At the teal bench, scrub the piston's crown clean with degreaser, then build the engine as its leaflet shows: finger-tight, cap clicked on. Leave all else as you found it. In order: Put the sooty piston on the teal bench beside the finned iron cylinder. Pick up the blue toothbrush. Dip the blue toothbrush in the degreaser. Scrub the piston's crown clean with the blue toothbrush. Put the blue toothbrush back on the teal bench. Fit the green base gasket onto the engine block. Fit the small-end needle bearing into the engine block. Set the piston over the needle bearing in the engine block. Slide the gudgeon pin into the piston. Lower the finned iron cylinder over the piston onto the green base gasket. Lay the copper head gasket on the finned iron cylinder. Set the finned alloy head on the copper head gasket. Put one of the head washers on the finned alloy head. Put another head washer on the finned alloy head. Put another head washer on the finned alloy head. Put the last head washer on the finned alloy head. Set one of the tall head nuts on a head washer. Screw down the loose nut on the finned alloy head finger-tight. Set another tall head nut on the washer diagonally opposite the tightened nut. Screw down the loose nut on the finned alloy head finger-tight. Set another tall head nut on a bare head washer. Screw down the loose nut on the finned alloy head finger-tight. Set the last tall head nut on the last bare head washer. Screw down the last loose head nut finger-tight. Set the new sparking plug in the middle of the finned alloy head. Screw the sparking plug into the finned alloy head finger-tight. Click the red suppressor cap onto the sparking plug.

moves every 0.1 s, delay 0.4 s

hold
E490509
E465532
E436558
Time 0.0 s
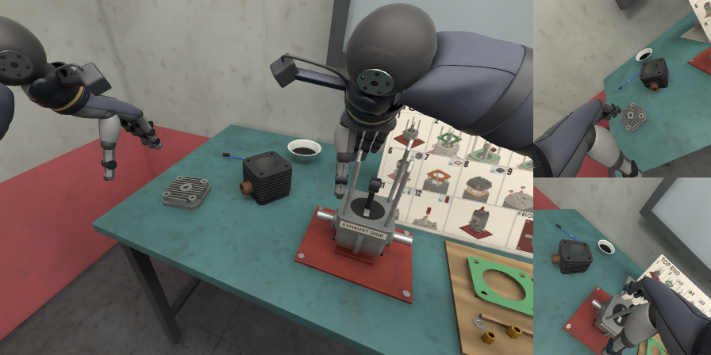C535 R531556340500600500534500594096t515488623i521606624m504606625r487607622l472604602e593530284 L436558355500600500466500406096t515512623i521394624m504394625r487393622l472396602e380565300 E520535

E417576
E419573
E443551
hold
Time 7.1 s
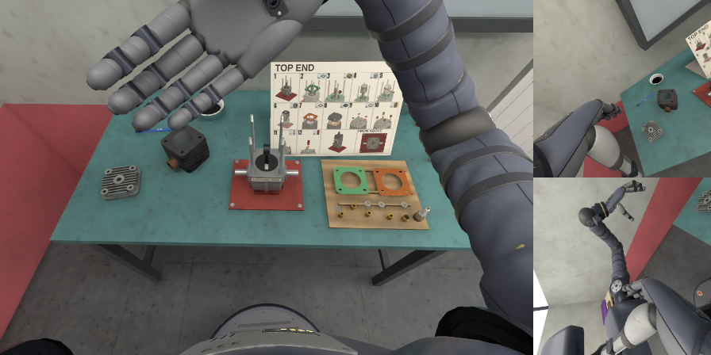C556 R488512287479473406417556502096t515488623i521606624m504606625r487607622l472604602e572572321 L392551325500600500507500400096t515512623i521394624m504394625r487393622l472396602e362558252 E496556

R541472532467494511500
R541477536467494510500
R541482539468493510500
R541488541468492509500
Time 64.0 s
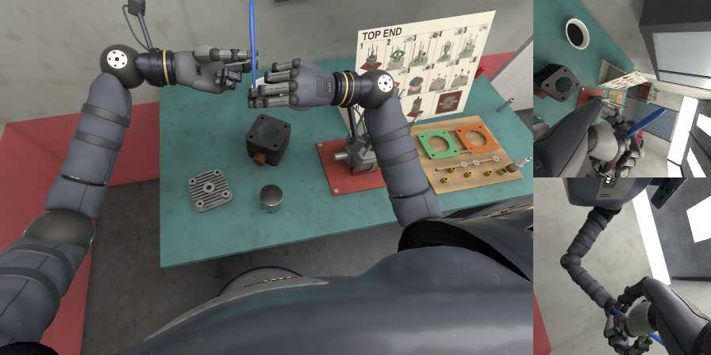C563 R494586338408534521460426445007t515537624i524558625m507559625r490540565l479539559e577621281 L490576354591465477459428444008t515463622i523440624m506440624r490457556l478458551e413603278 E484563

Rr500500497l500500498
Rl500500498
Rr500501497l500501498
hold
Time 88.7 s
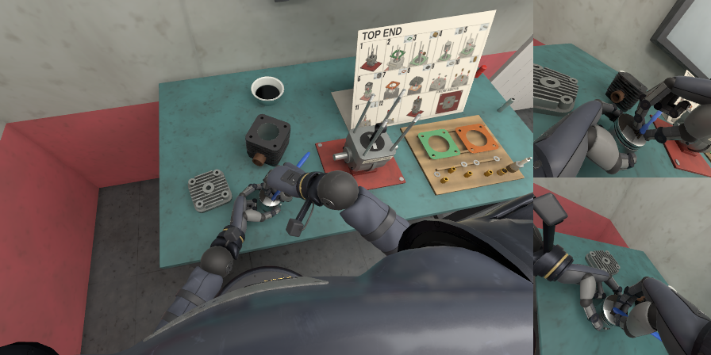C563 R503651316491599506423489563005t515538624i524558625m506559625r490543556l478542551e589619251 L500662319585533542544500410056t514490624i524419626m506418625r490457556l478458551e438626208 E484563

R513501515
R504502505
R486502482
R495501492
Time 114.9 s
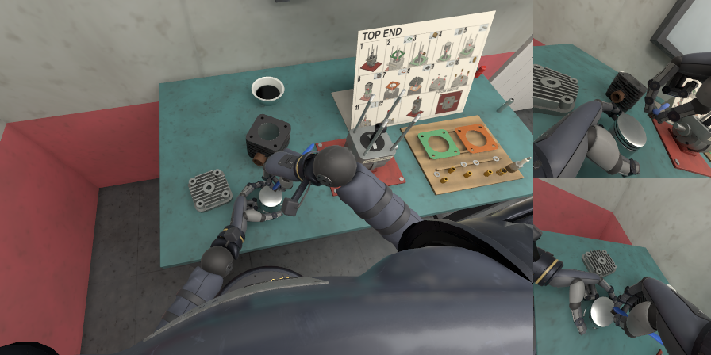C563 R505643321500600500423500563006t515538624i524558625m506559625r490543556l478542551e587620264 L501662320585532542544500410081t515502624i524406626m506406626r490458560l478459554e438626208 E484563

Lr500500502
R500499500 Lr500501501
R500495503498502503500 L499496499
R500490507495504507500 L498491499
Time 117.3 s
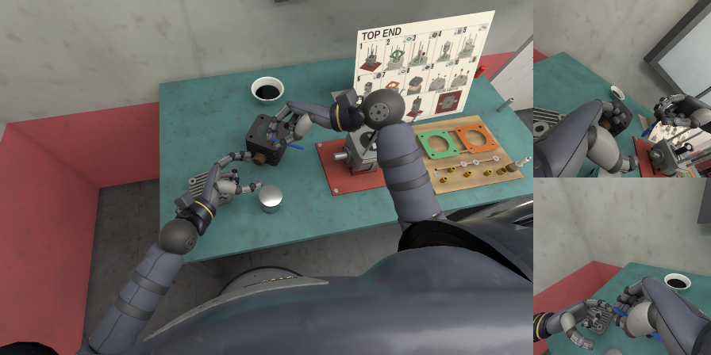C563 R503613337431563464452497588006t514538624i524558625m506559625r490543556l478542551e579623270 L488630328592518536537492408063t515492624i524413626m506415626r490460566l479461559e420624214 E484563

R495473514483511521500e484504497 L504481514500502495500t500498500m500504500
R491479509487508516500e492502497 L512492509500501498500t500497500
R486488502493505510500e496501497 L513497505i499503499m500503499
R484494498e500501498 L509500502t501490498i499506498m500506498r500500498l500499499
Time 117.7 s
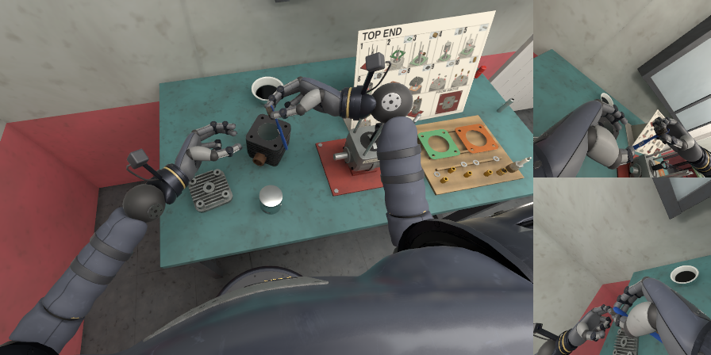C563 R502598345410525465466508594006t515538624i524558625m506559625r490543556l478542551e571625271 L479612337596503529529484406036t515479624i524427626m506430626r490460566l479461559e402618230 E484563

R486498497499501501500e504499500 Lt500498500i500500499m500500499r500500501l500499500
R491500498e505499500 Li500498500m500498500r500500501l500500501
Lm500497501
Li500499501
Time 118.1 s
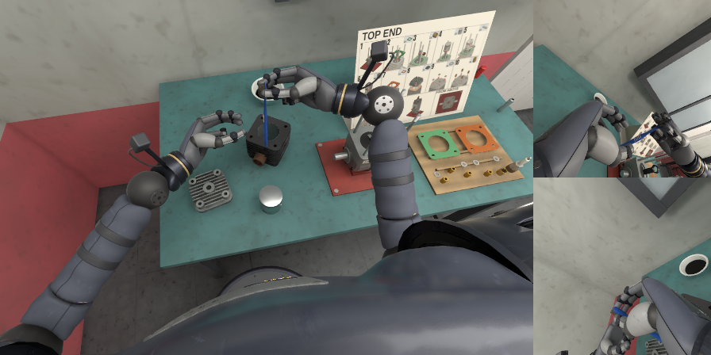C563 R497590348404500473473517595006t515538624i524558625m506559625r490543556l478542551e567626270 L483608340596500527527483405027t515475624i524434625m506433625r490460566l479461559e403618236 E484563

hold
hold
hold
hold
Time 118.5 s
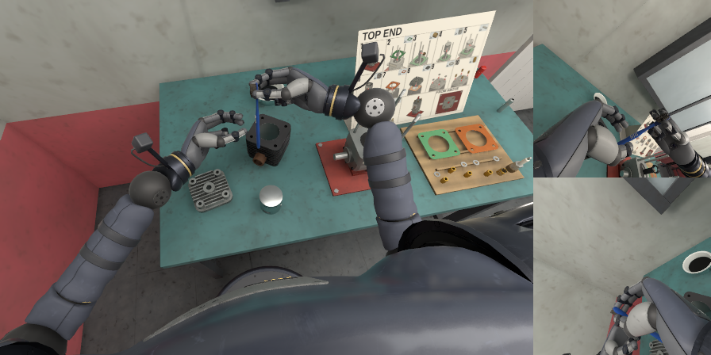C563 R494590347404500473473518595006t515538624i524558625m506559625r490543556l478542551e568626270 L484608340596500527527483405026t515473624i523433625m506433625r490460566l479461560e405619236 E484563

hold
R501497499505498500500 L499497501497501497500
R501493498510496500500 L498493503493503494500e487491511
R502488498518494500500 L497487506487506489500e479485520
R504483497525491500500 L496483508481509484500
R505480496530489500500 L495479509477510482500
R505478496531489499500 L495478509476510481500
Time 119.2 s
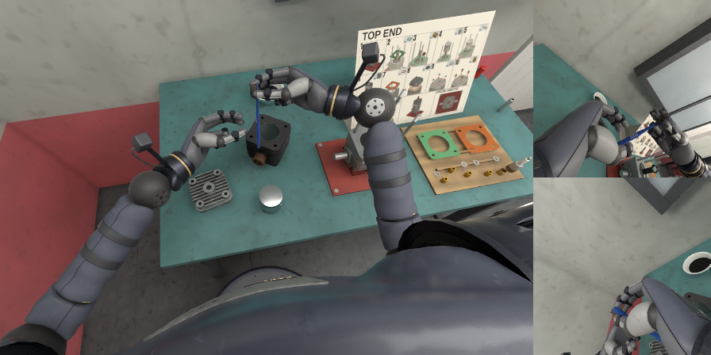C563 R494589347404501472473515595006t515538624i524558625m506559625r490543556l478542551e568626270 L483608341596499527526481405026t515474624i523433626m506432625r490460566l479461560e404619236 E484563

R505478495532489499500 L496478508476511480500
R504478494532489500500 L496477507476511480500
R504478494532489500500e494491526 L496476508476511480500
R504478494532489500500 L496477508476511480500
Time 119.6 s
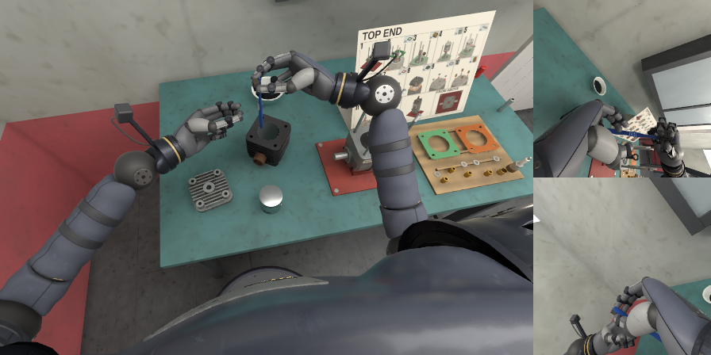C563 R496583345408512463461483591006t515538624i524558625m506559625r490543556l478542551e570624276 L482600343597484518509453412026t515474624i523433626m506432625r490460566l479461560e395611246 E484563

R505478494532488499500 L496477508476511480500
R505478494532488499500 L497477507476511480500
R505478494532489500500 L499477507478510481500
R504479493532489500500 L501478506480509484500
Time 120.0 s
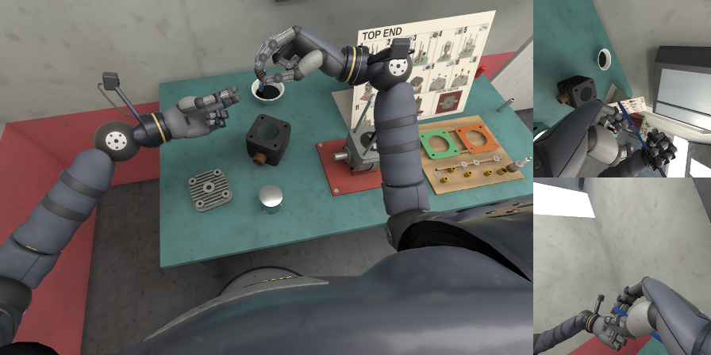C563 R498574343415532459448446566006t515538624i524558625m506559625r490543556l478542551e570621287 L480590347591462513479427435026t515474624i523433626m506432625r490460566l479461560e393606254 E484563

R503480492530489499500 L506480506486506489500
R501484492527490499500 L511483505493503494500
R495494493519493500500 L512488504
R490504494510497500500 L509492502
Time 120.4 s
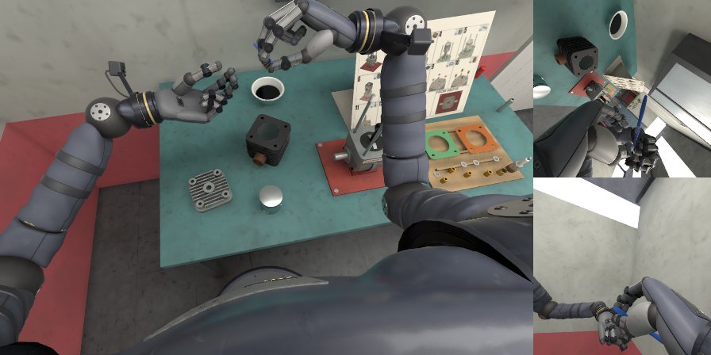C563 R500566341422552466440424524006t515537624i524558625m506559625r490543556l478542551e569615300 L478579350579441517448421468026t515474624i523433626m506432625r490460566l479461560e396605261 E484563

R489508496504499500500 L504496501
R491507497
R495504498 L500500500
hold
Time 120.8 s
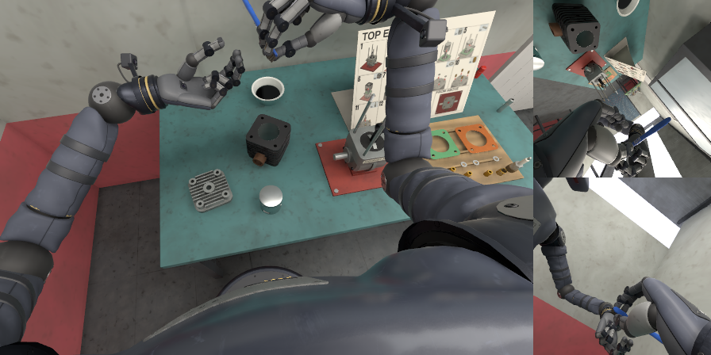C563 R501560338426563478438423485006t515537624i524558625m506559625r490543556l478542551e567609309 L482572352574435521438424482026t515474624i523433626m506432625r490460566l479461560e399604266 E484563

R500500500
hold
hold
hold
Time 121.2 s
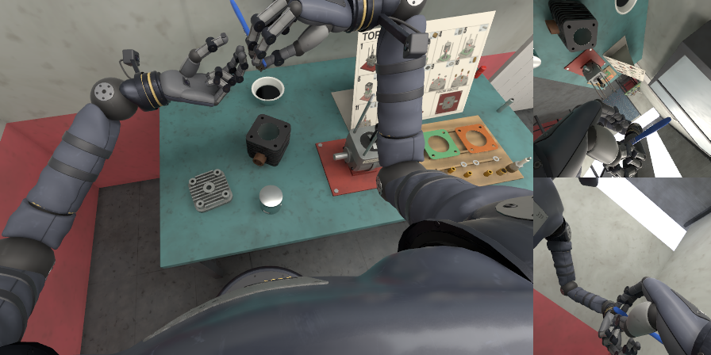C563 R497563337426564479438423482006t515537624i524558625m506559625r490543556l478542551e566611307 L483571353574436521438424482026t515474624i523433626m506432625r490460566l479461560e399603267 E484563

hold
L503497500500498499500
L506494500500496499500
L509492500500495499500
L509491500500496499500
L509491501
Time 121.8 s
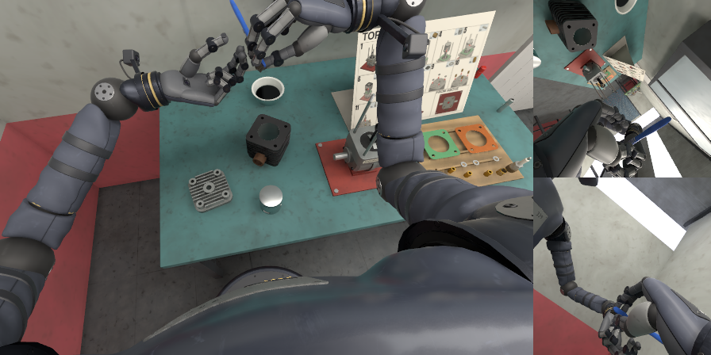C563 R497563337426564479438423482006t515537624i524558625m506559625r490543556l478542551e565611307 L483571353573435521438424482026t515474624i523433626m506432625r490460566l479461560e399604267 E484563

L508492502
L507494503
L505495502
L503497501
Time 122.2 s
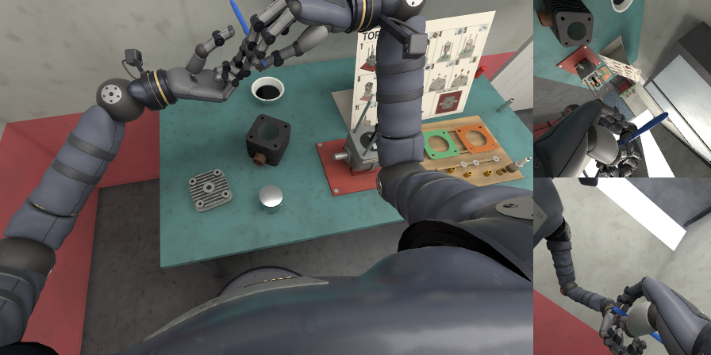C563 R497563337426564479438423482006t515537624i524558625m506559625r490543556l478542551e565611307 L486567353571434525438425478026t515474624i523433626m506432625r490460566l479461560e399603267 E484563

hold
hold
Ri497488496
hold
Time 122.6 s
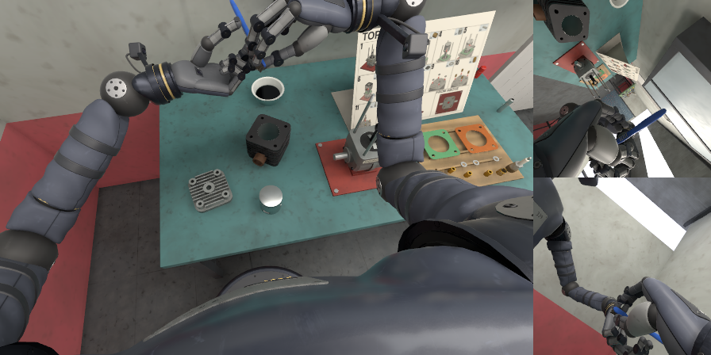C563 R497563337426564479438423482006t515537624i524558625m506559625r490543556l478542551e565611307 L489565354571434525438425478026t515474624i523433626m506432625r490460566l479461560e400602270 E484563

hold
Lt500494500i500506500m500505500
hold
Li500506500m500505500
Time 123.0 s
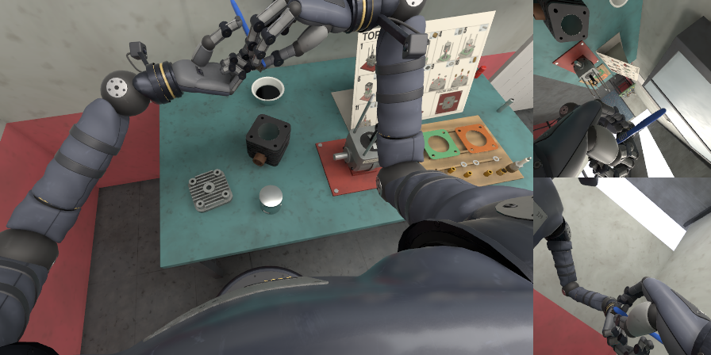C563 R497563337426564479438423482006t515537624i524558625m506559625r490543556l478542551e565611307 L489565354571434525438425478026t515474624i523433626m506432625r490460566l479461560e401602270 E484563

Lt500495500i500506500m500505500
Lt500496500i500506500m500505500
Lt500495500i500506500m500505500
Lt500500499i500501499m500505500
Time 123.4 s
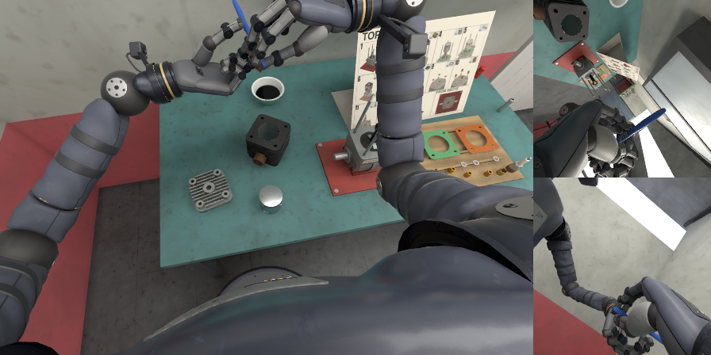C563 R497563337426564479438423482006t515537624i523558625m506558625r490543556l478542551e565611307 L489565354571434525438425478016t515469625i524438626m506437625r490460566l479461560e401602270 E484563

Lt500497499i500504499m500501500
Lt500491497i499506498m500502498r500500499l500500499
Lt501485496i498508498m500504497r500500497l500500497
Lt501482495i498508497m500506497l501500497
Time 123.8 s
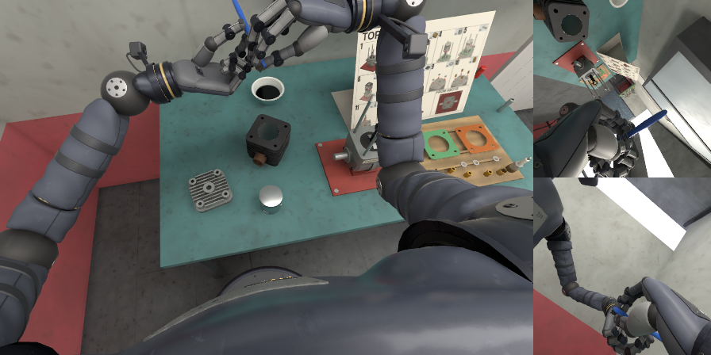C563 R497563337426564479438423482006t514537624i523557625m506558625r490543556l478542551e565611307 L489565354571434525438425478009t515466625i524443627m506442626r490460566l479461560e400602270 E484563

Lt502483495r500500497
Li498509497r500500497l501499497
Lr500500497
hold
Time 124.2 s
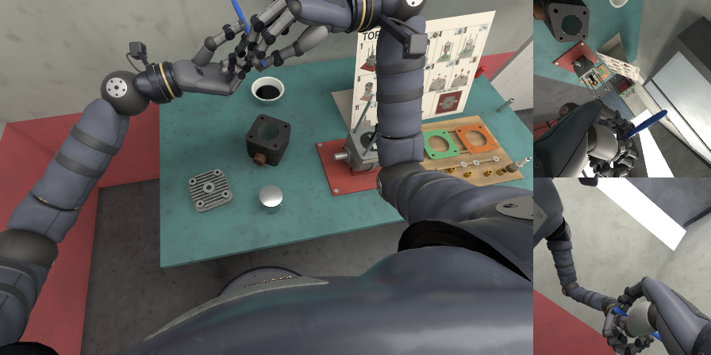C563 R497563337426564479438423482006t514537624i523557625m506558625r490543556l478542551e565611307 L489565354571434525438425478008t515466625i524443626m506443625r490460564l479461558e400602270 E484563

Lm499506497r500500497l500500498
hold
hold
Rt502510497i499494498m500496498 Lr499499498l500499498
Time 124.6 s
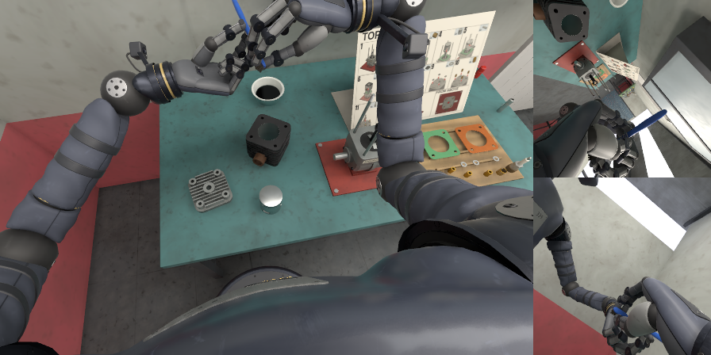C563 R497563337426564479438423482006t514537624i523557625m506558625r490543556l478542551e565611307 L489565354571434525438425478007t515465625i524443626m507443625r490460561l479460555e400602270 E484563

Rt499500500i500499500m500499500
Rt500499500i500502500m500502500
Rt500498500i500503500m500503500 Lr500498499l500499499
Rt500497500i500504500m500504500
Rt501492500i500507500m500507500r500499502l500499501
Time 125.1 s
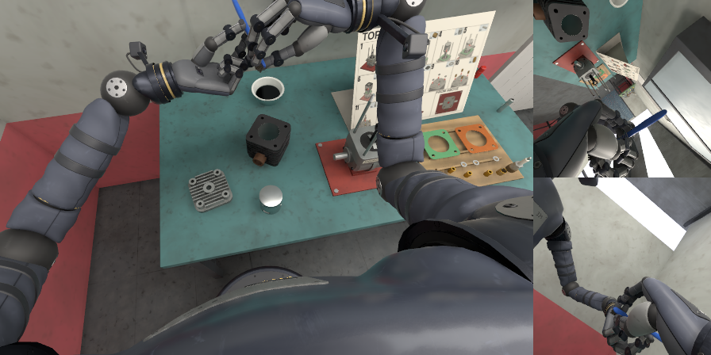C563 R497563337426564479438423482006t514537624i523558625m506559625r490543556l478542551e565611307 L489565354571434525438425478007t515465625i524443626m506443625r490460558l479459552e400602270 E484563

Rr501496504l501498505
Ri500504500r500499505l500499503
Ri500502500r500499503l501499505
Rt500499500r500501505l500500503
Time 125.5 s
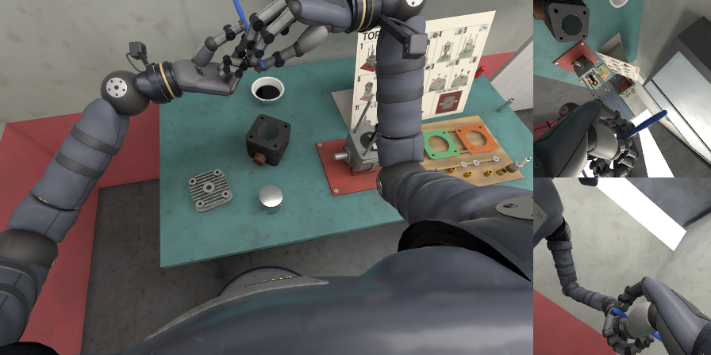C563 R497563337426564479438423482014t514533624i524562626m506563625r490543556l478542551e565611307 L489565354571434525438425478007t515465625i524443626m506443625r490458556l478458551e400602270 E484563

hold
Rl500500502
Rr500500502
hold
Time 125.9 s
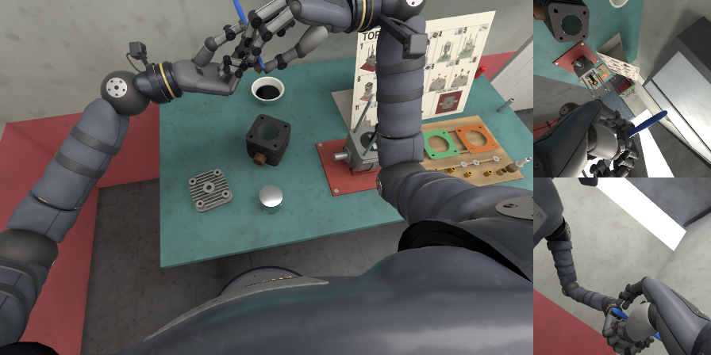C563 R497563337426564479438423482025t515527624i524567626m506567625r490541561l478540556e565611307 L489565354571434525438425478007t515465625i524443626m506443625r490458556l478458551e400602270 E484563

Rr500499501l501499501
R501498500r500499501 L498501499
R504496501 L494505498
R509492503 L489511497501500501500
R514488504 L484517497502501503500
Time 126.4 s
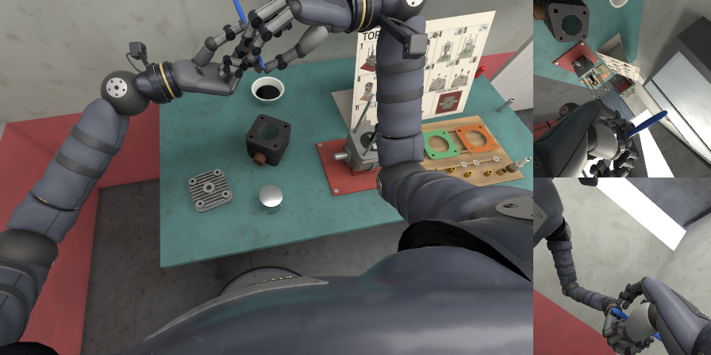C563 R497563337426564479438423482026t515527624i524567626m506568625r490541565l478540559e565611307 L489565354571434525438425478007t515465625i524443626m506443625r490458556l478458551e401602270 E484563

R520491504500502497500 L483524502505503510500
R525502504501505491500e520492503 L483530510508506518500
R529515503502509484500e529493496 L486534517511509524500
R532527502503513478500 L488536520513510527500
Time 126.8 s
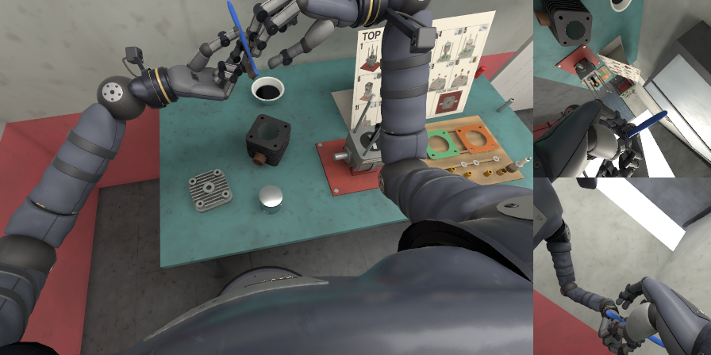C563 R499561338426564479438423482026t515527624i524567626m506568625r490540566l479539559e566610308 L486568353572435525439424478007t515465625i524443626m506443625r490458556l478458551e400603268 E484563

R531531501503514477500 L489536520514510529500
R527529500503512479500 L489536520514510530500
R518520500502508485500 L488535520513510530500
R508509500501504493500 L489535520513510530500
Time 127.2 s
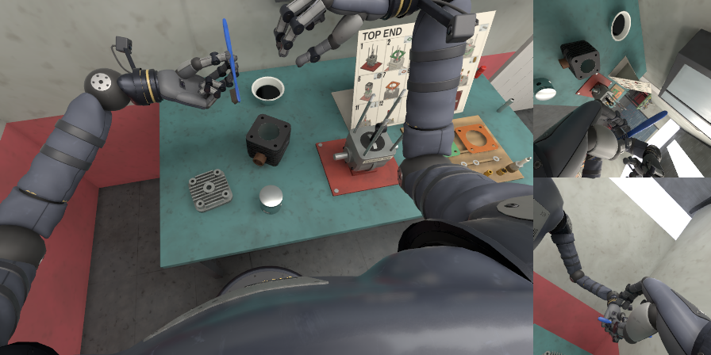C563 R511564339436576488425435488026t515527624i524567626m506568625r490540566l479539559e575606309 L480582357589455509459413472007t515465625i524443626m506443625r490458556l478458551e397599270 E484563

L490535520514510530500
R500500500 L491536520514510530500
R500500500 L492536519514509529500
L493535518514509529500
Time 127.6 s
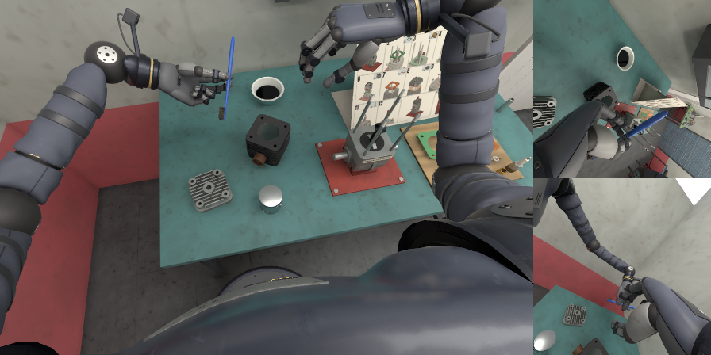C563 R521575340457590499410457499026t515527624i524567626m506568625r490540566l479539559e589604304 L475600365599497489493410457007t515465625i524443626m506442625r490458556l478458551e399589282 E484563

L493536518514510530500e515485516
L493536519514510530500
L494537518514509529500
L495537517514509529500
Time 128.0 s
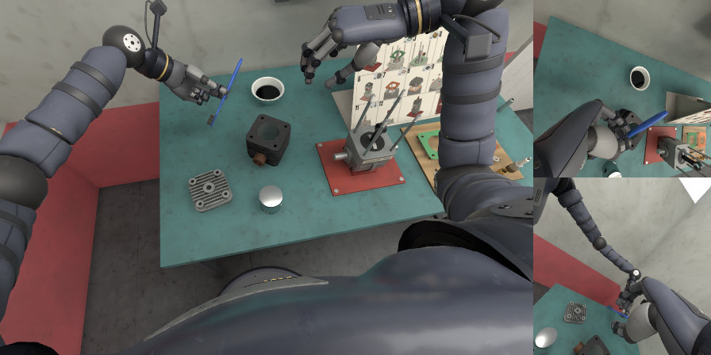C563 R522576340458591499409458499026t515527624i524567626m506568625r490540566l479539559e589604303 L471617373588542479521424439007t515465625i524443626m506442625r490458556l478458551e404581291 E484563

L495538517514510530500
L495539517515510530500
L496539516514509528500
L497539514513509526500
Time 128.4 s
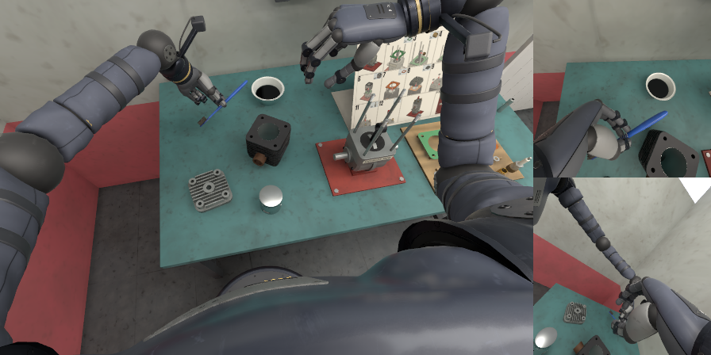C563 R522575340458591499409458499026t515527624i524567626m506568625r490540566l479539559e589604303 L466634381558579480538452421007t515465625i524443626m506442625r490458556l478458551e412576297 E484563

L499537511511507520500
L500534506507504513500
L500529502504502506500
L501524500502501502500
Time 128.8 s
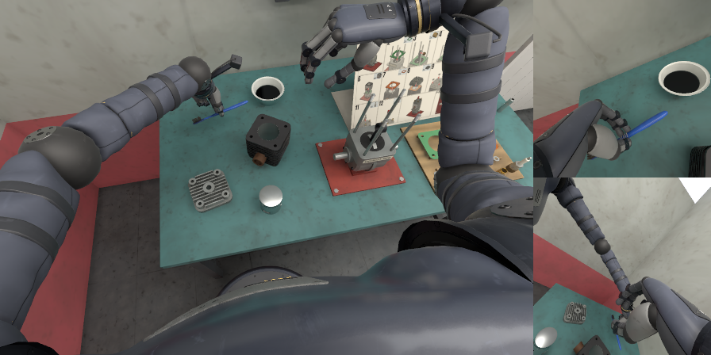C563 R522575340458591499409458499026t515527624i524567626m506568625r490540566l479539559e589604303 L462651389517598492539486409007t515465625i524443626m506442625r490458556l478458551e424578301 E484563

L501518499
L502510500
L501505500
hold
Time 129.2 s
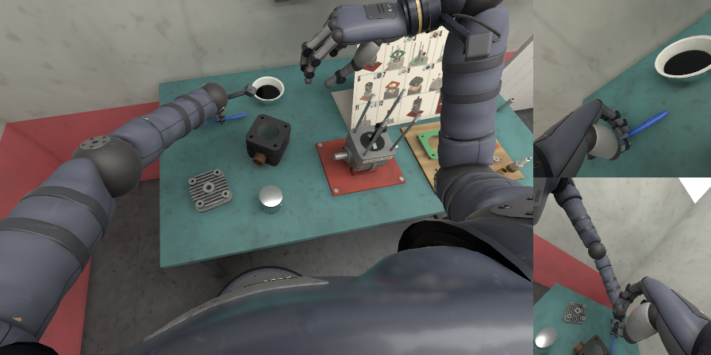C563 R522575340458591499409458499026t515527624i524567626m506568625r490540566l479539559e589604303 L460664392500600500534500406007t515465625i524443626m506442625r490458556l478458551e438583301 E484563

hold
hold
Lt501492498i499505498m500503499
Lt501500500i500501500m500501500
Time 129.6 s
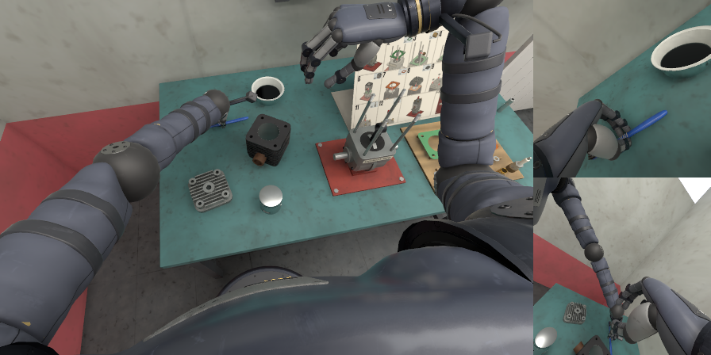C563 R522575340458591499409458499026t515527624i524567626m506568625r490540566l479539559e589604303 L461668392500600500534500406007t515465625i524443626m506442625r490458556l478458551e444585300 E484563

Lt500501500i500498500m500498500
Lt500502500i500497500m500497500
Lt500503500i500496500m500496500
Lt500507500i500491500m500493500r500501502l500501501
Lt500505499i500493499m500495500r500503503l500501503
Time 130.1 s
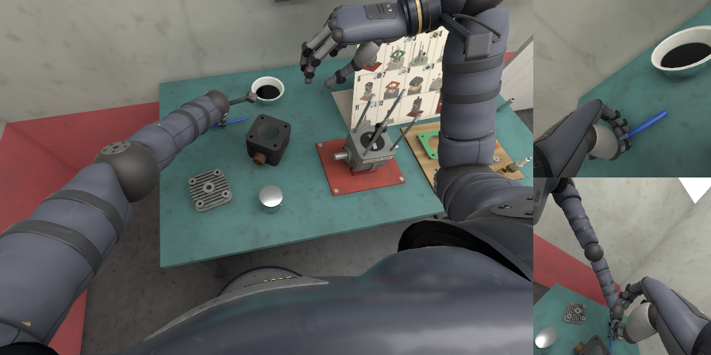C563 R522575340458591499409458499026t515527624i524567626m506568625r490540566l479539559e589604303 L461668392500600500534500406009t515466625i524442627m506442625r490458556l478458551e444585300 E484563

Lr500501506l500501503
Lm500499500r500501504l501501506
Lr500500503l501501505
Li500501500r500500502
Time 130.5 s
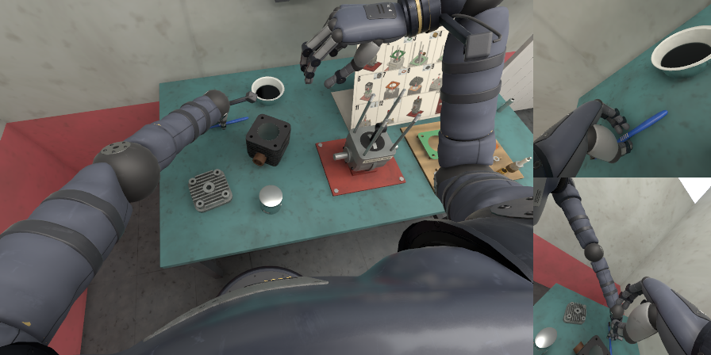C563 R522575340458591499409458499026t515527624i524567626m506568625r490540566l479539559e589604303 L461668392500600500534500406021t515471625i524435626m506436625r490459557l478459552e444585300 E484563

Lr500500502
Lr500500502l500500501
Lr500500502
Lr500500502l500501501
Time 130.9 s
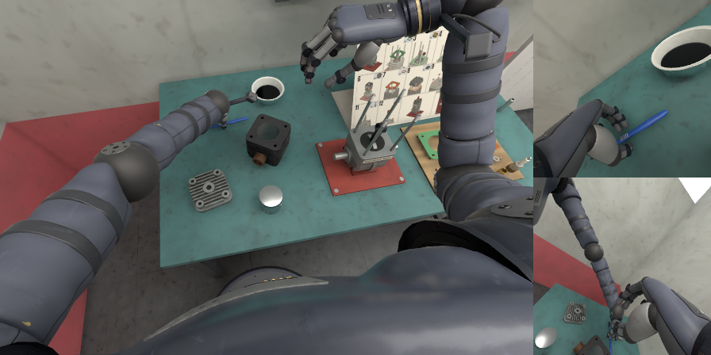C563 R522575340458591499409458499026t515527624i524567626m506568625r490540566l479539559e589604303 L461668392500600500534500406024t515473624i524433625m506434625r490460563l479460558e444585300 E484563

R498495505500502500500 L500497500
R495488515500506500500 L500493500
R492480526500510500500 L500487499e481492504
R490474532500513499500 L500480497499501499500
R489473533501513500500 L501476488496503495500
R491476529501512500500 L505477476493507490500
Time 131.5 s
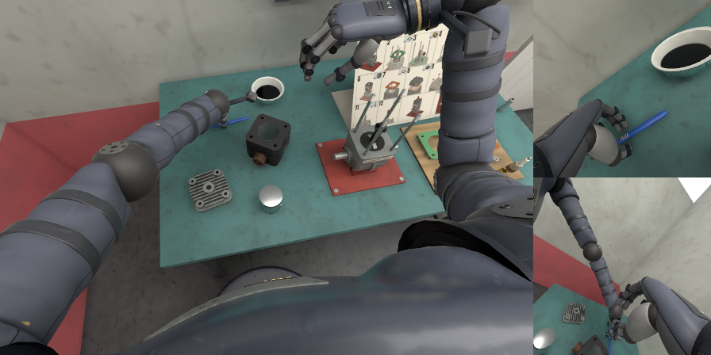C563 R521574342457591500409457501026t515527624i524567626m506568625r490540566l479539559e589603304 L461667392500600500534500406024t515473624i524434625m506434625r490460566l479461560e443585300 E484563

R493483520500509500500 L508480463489512485500
L510483453486516482500
L509484449487517481500e451498480
Re497502499 L506484448490518481500e453499476
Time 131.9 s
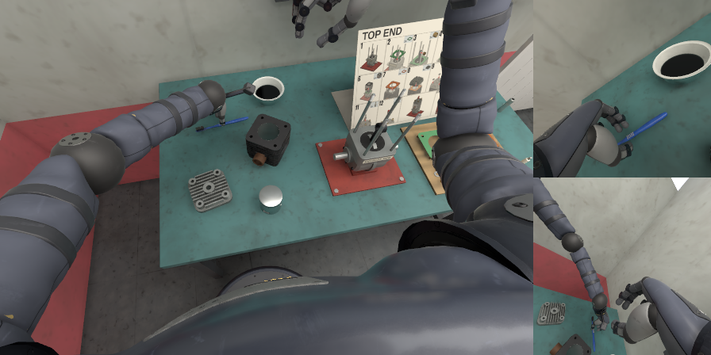C563 R517564355459591508411458517026t515527624i524567626m506568625r490540566l479539559e587595314 L462659388504600497531496405024t515473624i524434625m506434625r490460566l479461560e431581301 E484563

L498484448496518483500e451501469
R500500500 L490483448504518485500e448502460
R499499500 L483482447509518487500
L478481447513517488500
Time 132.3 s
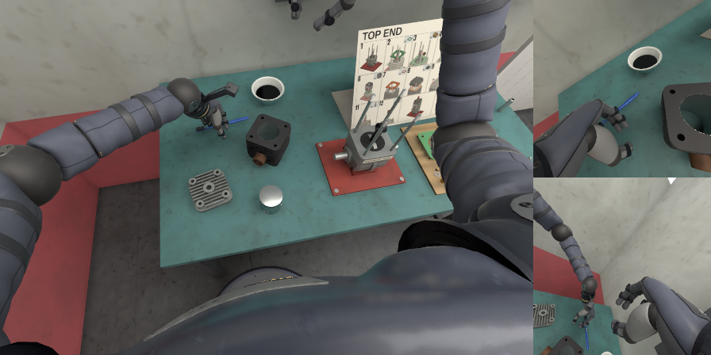C563 R516561359459591510412458522026t515527624i524567626m506568625r490540566l479539559e585592318 L466651368525594477506475403024t515473624i524434625m506434625r490460566l479461560e409580294 E484563

L476481449515517489500
L474482452516518490500
L470483457518518493500
L466485464521518497500
